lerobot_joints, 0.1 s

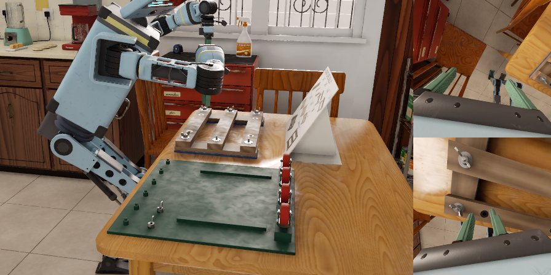R joints 113 22 -81 115 85 -99 80, 408 -42 861, 0 0 -100, 22 -98 0, 34. L joints 140 69 -84 109 104 -109 43, 448 377 1020, 1 0 -100, 0 -100 0, 110. Torso joints 338. Base. Camera 255 -1855 1338, 8 94 -33, 100 -8 2
{"right_j1.pos": 112.8, "right_j2.pos": 21.5, "right_j3.pos": -80.9, "right_j4.pos": 115.3, "right_j5.pos": 84.8, "right_j6.pos": -99.0, "right_j7.pos": 80.0, "right_grip.pos": 31, "left_j1.pos": 140.1, "left_j2.pos": 68.5, "left_j3.pos": -84.3, "left_j4.pos": 108.6, "left_j5.pos": 103.9, "left_j6.pos": -109.1, "left_j7.pos": 42.7, "left_grip.pos": 100, "t1.pos": 338.0, "forward.pos": 0.0, "left.pos": 0.0, "turn_left.pos": 0.0}

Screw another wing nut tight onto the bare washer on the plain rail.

{"right_j1.pos": 112.8, "right_j2.pos": 21.6, "right_j3.pos": -80.9, "right_j4.pos": 115.5, "right_j5.pos": 84.8, "right_j6.pos": -98.9, "right_j7.pos": 80.1, "right_grip.pos": 31, "left_j1.pos": 140.2, "left_j2.pos": 68.5, "left_j3.pos": -84.2, "left_j4.pos": 108.7, "left_j5.pos": 104.0, "left_j6.pos": -109.2, "left_j7.pos": 42.8, "left_grip.pos": 100, "t1.pos": 338.0, "forward.pos": 0.8, "left.pos": -31.4, "turn_left.pos": 1.1}
